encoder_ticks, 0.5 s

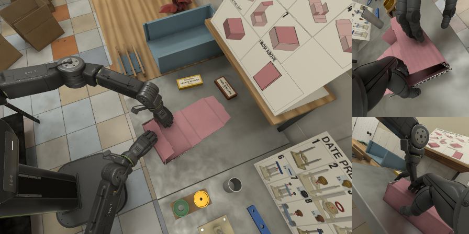R joints 38 35 -57 110 19 -38 47, 540 -9 884, 32 43 -84, 79 37 49, 45, tips 12 10 104, 18 68 105, 4 68 106, -11 71 103, -23 70 92. L joints 74 15 -80 56 78 -67 -26, 622 68 843, -6 31 -95, -44 84 31, 42, tips 13 -13 105, 18 -66 105, 3 -67 106, -11 -67 102, -23 -69 92. Torso joints 689. Base. Camera 601 -276 1641, 11 39 -92, 95 -31 -2
2475,2448,1403,3295,2266,1617,2588,45,12,10,104,18,68,105,4,68,106,-11,71,103,-23,70,92,2888,2221,1138,2682,2934,1289,1751,42,13,-13,105,18,-66,105,3,-67,106,-11,-67,102,-23,-69,92,689,0,0,2048

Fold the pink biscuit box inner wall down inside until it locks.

2466,2449,1403,3290,2264,1627,2590,45,12,10,104,18,68,105,3,69,105,-11,65,102,-23,70,91,2882,2206,1131,2656,2931,1290,1741,56,12,-12,105,20,-94,102,3,-67,106,-10,-67,102,-24,-69,92,688,0,0,2048
